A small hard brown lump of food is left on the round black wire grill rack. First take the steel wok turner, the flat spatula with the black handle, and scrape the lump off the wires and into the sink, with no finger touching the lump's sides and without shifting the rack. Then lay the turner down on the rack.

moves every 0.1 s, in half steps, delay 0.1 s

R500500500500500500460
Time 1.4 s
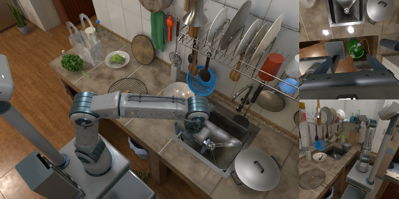C553 R531701344500600500575500433110e443645349

R504502504502504496460
R509508511503508490477
R516512520506516483500
R523516528508522477500
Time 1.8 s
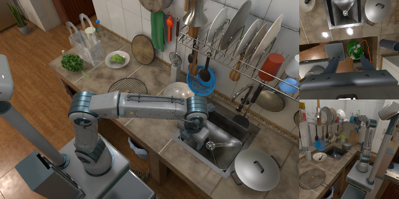C553 R533702345505600501572497431069e442645350

R527520531509524473500
R529520533509524473500
R529520533509526473500
R529520533509526471500
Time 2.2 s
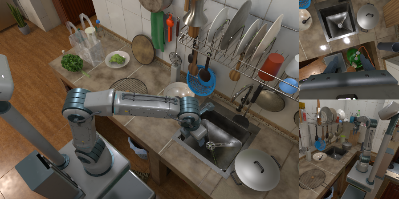C553 R539707353526597505556490418069e436643352

R527518531509526471500
R527518531509524471500
R531518531509524471500
R533520531511524471500
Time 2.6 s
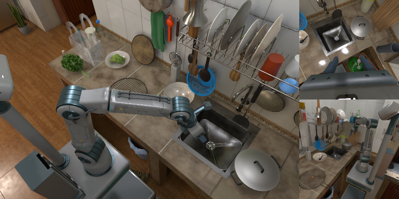C553 R544710358543590505540486409069e432643354

R535518531511522471500
R537516530513520471500
R541516532513518469500
R546516534515516466500
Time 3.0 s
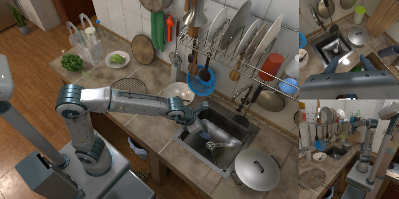C553 R553714365564577504521488403069e431643355

R548516533515512468500
R547512529515508470500
R547510525515504472500
R540508522514500477500
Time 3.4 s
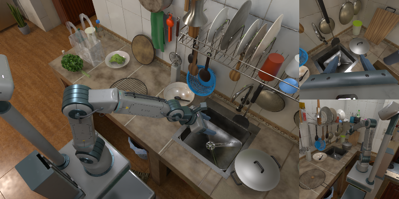C553 R561717371577563506513494401069e435643355

R534508521510496481500
R530506517508496483500
R532504517508496483500e525508532
R542504518512492479500e539512528
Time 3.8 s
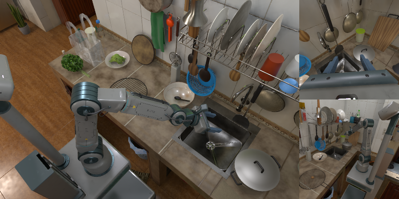C553 R568718375585552513515499401069e441644359

R557504524514484475500e558518520
R564504522515480472500
R564502522513476473500
R561500522514472475500
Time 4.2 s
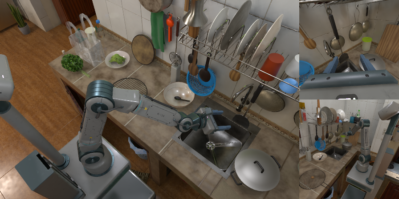C553 R581719380590533529529505404069e455649363

R559498522512470477500
R556500516510468479500
R554498515508468479500
R552496513508466481500
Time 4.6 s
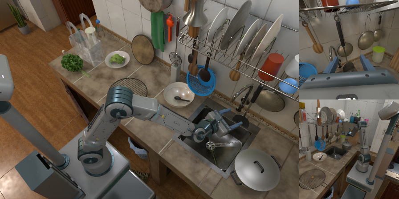C553 R591719384586518548547506412069e467655362

R550496515506466481500
R546496514506466481500
R543498512506468483500
R535498507505476487500
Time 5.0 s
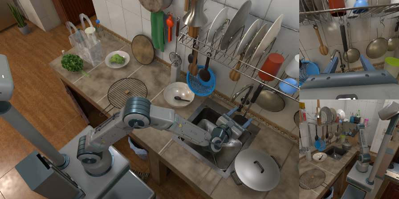C553 R602718387572504569569502428069e486668357

R523498506503484490500
R510496503501492494500
hold
hold
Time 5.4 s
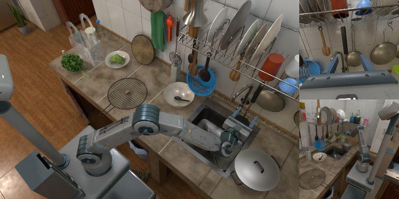C553 R605718388566500575575500434069e490673355

hold
hold
R508500521
R518502542
R528502561
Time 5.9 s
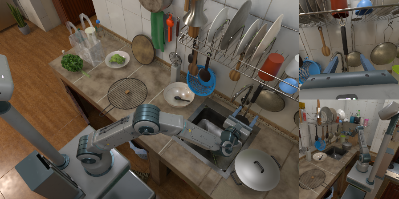C553 R606718390566500575575500434069e491674356

R534502563
R536500559
R535500551
R530500539
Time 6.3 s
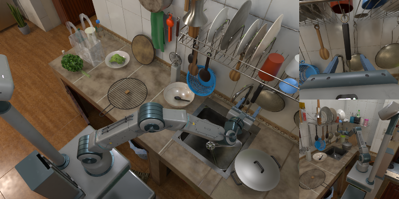C553 R614719403566500575575500434069e495680362

R523498530
R514500515
hold
R500500500
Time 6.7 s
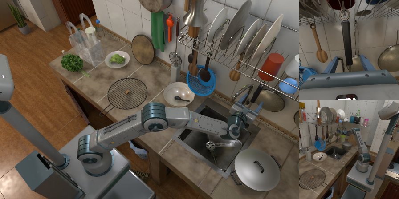C553 R617718407566500575575500434069e497682363

hold
hold
R500500500500500500460
R500500500500500500460
R500500500500500500460
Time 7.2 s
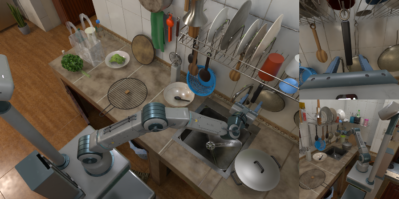C553 R617718407567500575575500433045e497682363

R500500500500500500470
hold
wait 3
R496494496
R493488493
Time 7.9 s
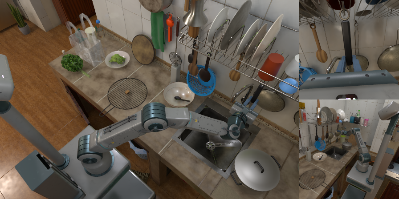C553 R617718407566500575575500434020e497682363

R491484489
R489484489
R487488487
R486492485
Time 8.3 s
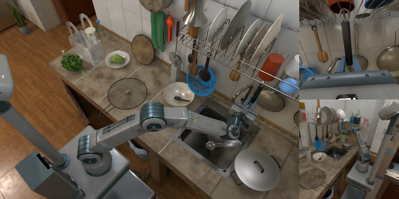C553 R615716406567500575575500433020e495680363

R484496480
R479498476
R471502467
R460506460
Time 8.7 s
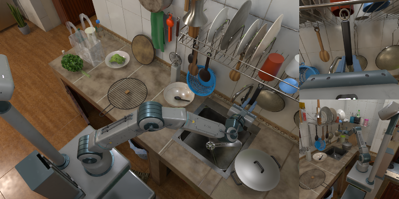C553 R612715402567500575575500433020e493677361

R441510456
R425514457498500502500
R406524469495504511500
R398534484490508517500
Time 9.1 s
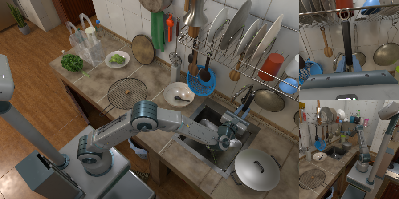C553 R601717393567501574574500433020e487670357

R399540510484512524500
R408544529481514530500
R418546544481514532500
R427546550481516532500
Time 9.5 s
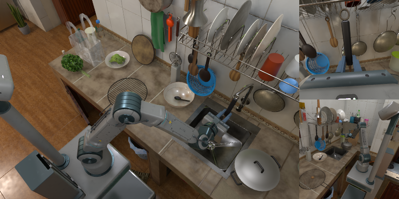C553 R581725393571518568568505427020e472658360

R429544551481516532500
R429544549481516532500
R426542548481516532500
R426542548481516532500
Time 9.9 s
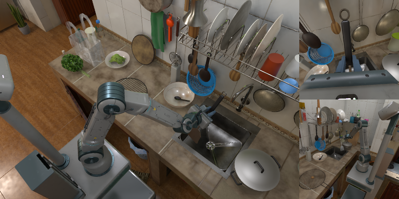C553 R567734403571542556558509419020e459651365

R425542552481518532500
R423542552481518532500
R419542556481520530500
R415540559481522528500
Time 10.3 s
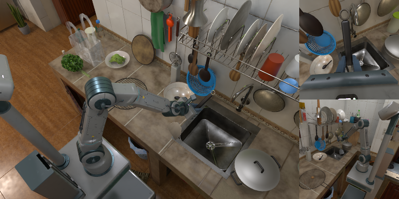C553 R551743414565564540545510411020e450648368

R410538565482522524500
R408534566484524520500
R408532567485524516500e483504546
R410528569487526511500e488508543
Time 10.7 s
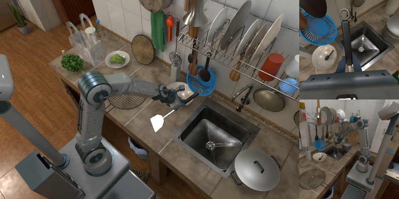C553 R534750426558579522530505405020e444647375

R414522569491526507500
R413518571492526503500
R413514573492528497500
R415510573491528493500
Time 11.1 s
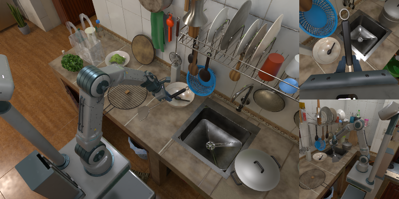C553 R514756442556583503509498400020e441650388

R417508575493528489500
R417504575494528484500
R417500575496528480500
R417498575496528476500
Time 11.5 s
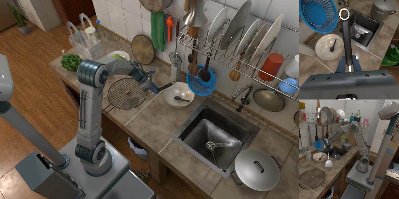C553 R499757455561578489491494401020e437654399

R419496574495528474500
R419496576495528474500
R417494577495528474500
R417496575495528474500
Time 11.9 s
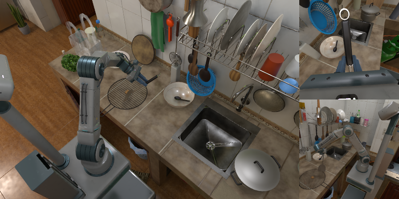C553 R480756473571565472468494406020e427668421

R419498572495528474500e458592585
R424504568494526477500
R441518552496520482500
R461532534499514488500
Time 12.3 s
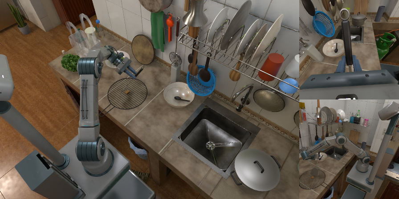C553 R464757487574551456450498414020e418687437

R481540516499508492500
R493542507
R498528502
hold
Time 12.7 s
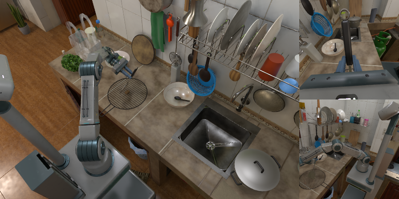C553 R460765491574547452445500416020e416696441

hold
hold
hold
R500502500
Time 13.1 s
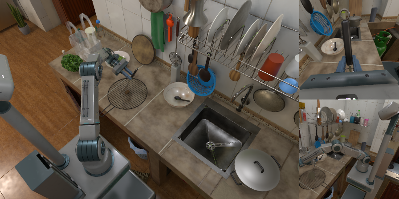C553 R460765491574547452445500416020e416696441

R500506500
R500508500
R500508500
R500508500
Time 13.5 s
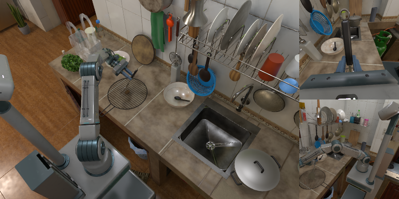C553 R460767491574547452445500416020e416697442

R502510500
R502510500
R500510498
R500510498
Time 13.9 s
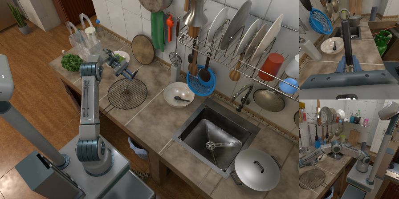C553 R460769491574547452446500416020e416698442

R500510500
R500500500
hold
hold
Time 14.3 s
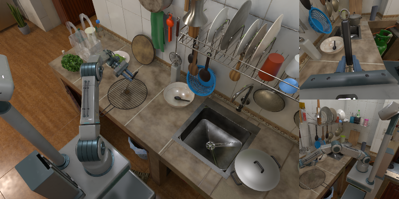C553 R460769491574547452446500416020e416698442

hold
hold
hold
R515498490
R530498481
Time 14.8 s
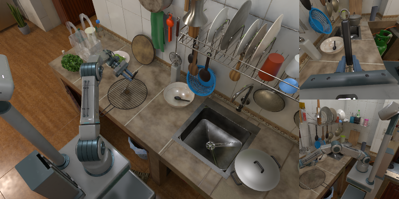C553 R461769490574547452446500416020e416698442

R547498469
R555500464
R560500460
R562498460
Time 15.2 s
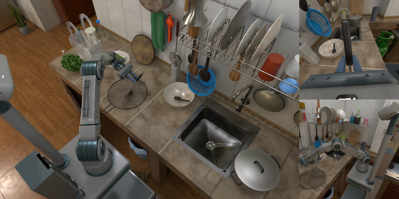C553 R470769485574547452446500416020e419694440

R562498460
R562500460
R562500460
R562498460e532478483
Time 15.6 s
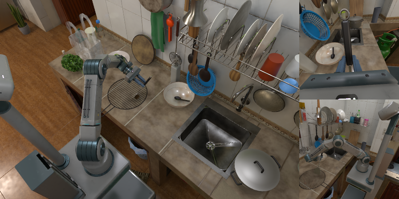C553 R482769476574547452445500416020e425688437

R562498460e534480482
R560500460
R558500456500506500500
R553498450500510500500
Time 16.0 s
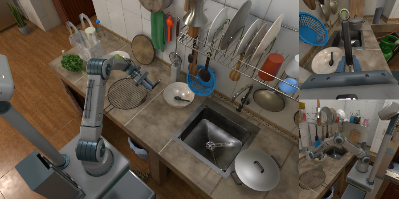C553 R496769467573547451444500417020e432683433

R551500445500514500500
R548500441500516500500
R548502441500516500500
R549502443500512500500
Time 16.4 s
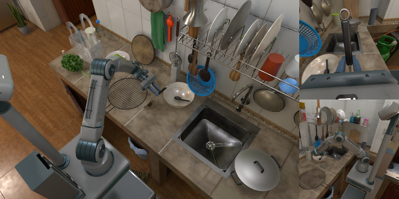C553 R505770457569547444437500422020e436682431

R553502444
R555504446500502500500
R559504448e532490483
R559502448
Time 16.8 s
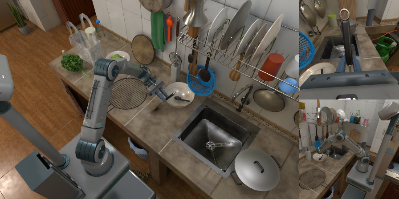C553 R516770445566547441434500425020e442680428

R559500448
R557498448
R559498450
R559498448
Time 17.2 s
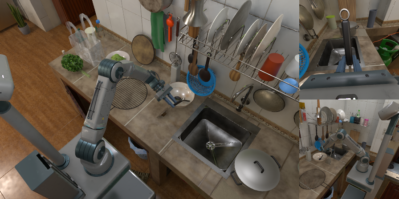C553 R528770435566547441434500425020e448679425

R559500448
R559498448
R557500448
R559500448e534500480
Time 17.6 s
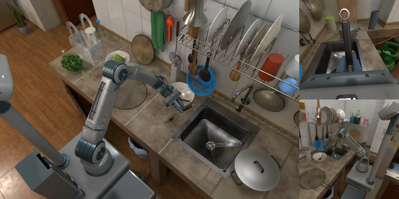C553 R540770424566547441434500425020e453678422

R557500448e536502480
R559498448
R559498448
R559498448
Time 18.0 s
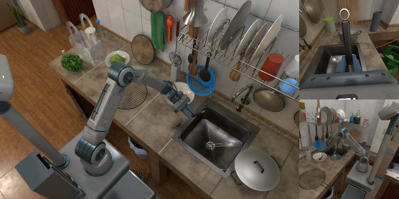C553 R552771414566547441434500425020e460678418

R557498450
R554494452
R550488455
R550486457498500496500
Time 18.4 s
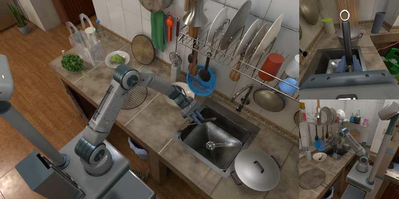C553 R564770403565549442434500425020e468679414

R548488457
R546492459
R544494461
R541496464
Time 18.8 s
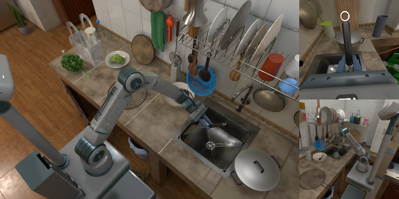C553 R574768394566547441434500425020e472681411

R526498477
hold
hold
R498500500
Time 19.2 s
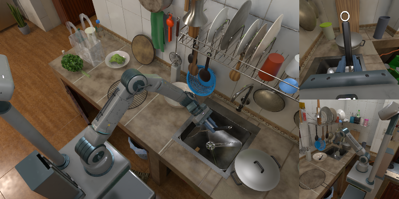C553 R577768392566547441434500425020e474682410

hold
R491500507500498502500e499492492
R474500521501492506500e487482493
R454500539501486512500
R433502557500478516500
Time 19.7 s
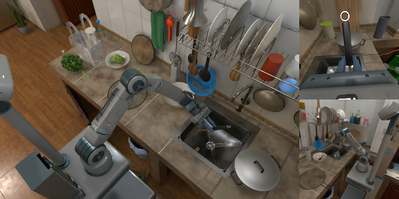C553 R574768394567548444437498423020e472678409

R418504568498474520500
R413506571498472520500
R411504573498472522500
R411504573498472522500
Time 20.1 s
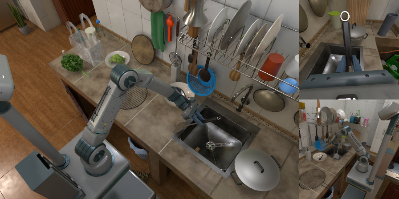C553 R558769408569557456453490412020e461670408

R409506575500472522500
R409508573500472522500
R411508575498472520500e470474483
R411510575498470520500
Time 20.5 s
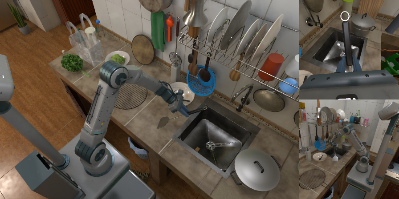C553 R542770421568566468471484406020e454665406

R413514577500472522500
R413516577500472522500
R413518579498472522500
R414522581498472520500
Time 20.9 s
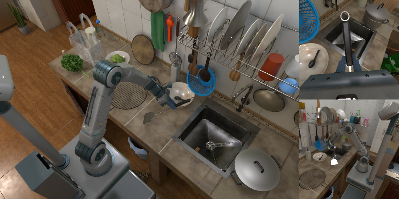C553 R524772437563575481493481402020e450661404

R418524583500472520500
R418526581500472520500
R420528580498474520500
R420530582498474520500e512518523
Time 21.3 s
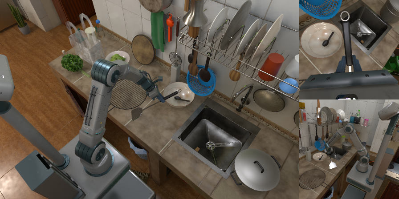C553 R505778455553584493518480404020e447663408

R422534584498474520500
R426534582500474520500
R426536584500474520500
R426538584500474520500
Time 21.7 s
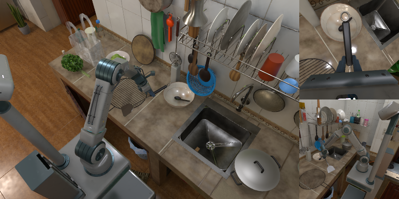C553 R489785472542591500537483409020e450668414

R428542584500474518500
R428542584500476518500
R428540584500476518500e522558540
R428540584500476520500
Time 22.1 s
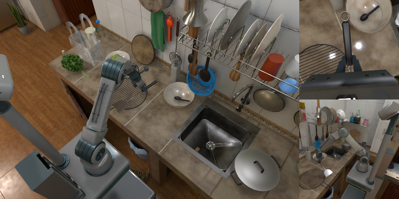C553 R474793489529595506554488417020e453678422

R432540581500474520500
R430540583500474518500
R435544575500478516500
R447550558499482514500
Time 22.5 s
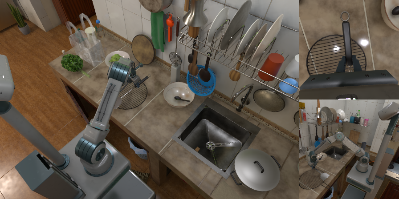C553 R460802506515598509569496428020e455693432

R466554538501488510500
R480556522501492506500
R489554511
R496550504
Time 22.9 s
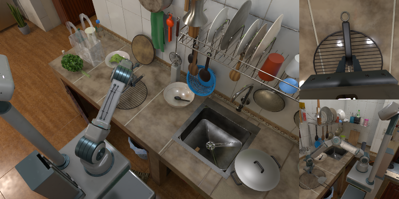C553 R453813513509599510575500434020e455704437

R500536500
hold
R500504498
hold
